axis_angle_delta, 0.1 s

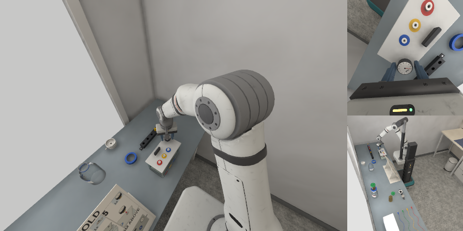R 301 436 151, 1 0 -100, -68 74 0, 49. Base. Head 33 46. Camera -9 194 755, 59 37 -72, 54 -84 0

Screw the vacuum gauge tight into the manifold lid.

position: 0.0 0.0 -0.1; rotation: -0.01 0.01 1.00 5.9
